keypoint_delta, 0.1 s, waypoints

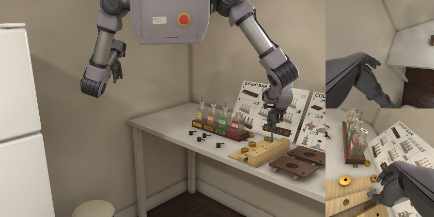R 544 597 1558, -1 100 0, 8 0 100, 34, tips 15 23 124, 23 72 126, 5 71 125, -11 40 66, -27 37 60. L -262 347 1739, 0 100 0, -8 0 -100, 96, tips 15 12 123, 26 -105 124, 5 -106 125, -16 -106 122, -40 -102 103. Base. Camera 703, -1 29 96, 100 4 0

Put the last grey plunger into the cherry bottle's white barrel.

R500501500502499503501499494t500500500i500500500r500500499l500500500 L500500500t500500500 B500500500
